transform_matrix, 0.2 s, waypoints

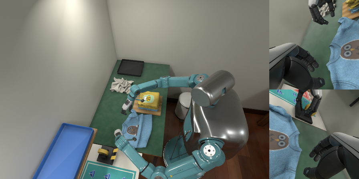R 607 -88 102, 3 3 -100, 65 76 4, 28, tips 15 25 124, 21 68 125, 4 68 126. L 613 137 103, 2 -3 -100, -64 77 -3, 28, tips 15 -25 125, 21 -68 125, 4 -68 125. Base. Camera 379 505 1195, 15 -60 -78, -98 -18 -5
right matrix: -0.763 0.646 0.025 0.607 0.646 0.763 0.028 -0.088 -0.001 0.038 -0.999 0.102; gripper: 0.028; thumb: 0.015 0.025 0.124; index: 0.021 0.068 0.125; middle: 0.004 0.068 0.126
left matrix: -0.767 -0.641 0.019 0.613 -0.641 0.767 -0.029 0.137 0.004 -0.034 -0.999 0.103; gripper: 0.028; thumb: 0.015 -0.025 0.125; index: 0.021 -0.068 0.125; middle: 0.004 -0.068 0.125
base: 0.000 0.000 0.000

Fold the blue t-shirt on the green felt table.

right matrix: -0.746 0.666 0.026 0.607 0.666 0.745 0.027 -0.088 -0.001 0.038 -0.999 0.102; thumb: 0.014 0.025 0.124
left matrix: -0.750 -0.661 0.020 0.613 -0.661 0.750 -0.028 0.137 0.004 -0.034 -0.999 0.103; index: 0.021 -0.069 0.125
